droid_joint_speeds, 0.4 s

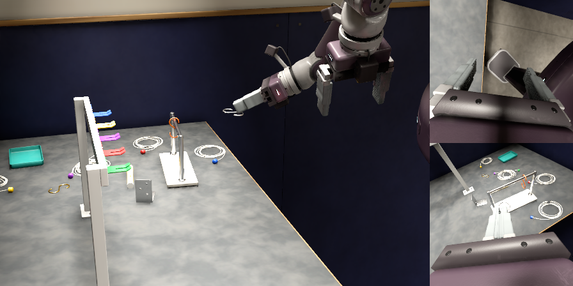R joints 6 12 87 54 149 37 15, 586 -171 1106, 85 23 -48, 26 -97 0, 2. L joints 7 -13 18 145 47 36 78, 264 118 1235, 12 -42 -90, -82 -56 15, 94. Torso joints 919. Base. Camera 87 1139 1532, 37 -86 -35, -92 -40 -1

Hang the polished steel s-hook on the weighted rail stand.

[0.11, 0.24, 0.01, -0.24, -0.23, 0.15, -0.46, 0.96, 0.01, 0.00, 0.00, 0.00, 0.00, 0.00, -0.01, 0.00, 0.000, 0.000, 0.000, 0.000]
